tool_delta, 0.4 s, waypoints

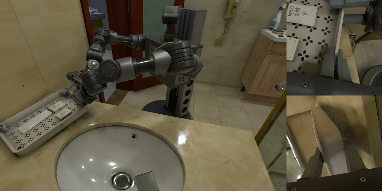R -374 425 616, -42 32 -85, 16 95 28, 39. L -285 415 564, -54 70 47, 58 -9 81, 4. Camera 467, 0 57 82, 100 0 0

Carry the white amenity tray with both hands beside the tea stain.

R499500493500500500506 L501500499500500500497
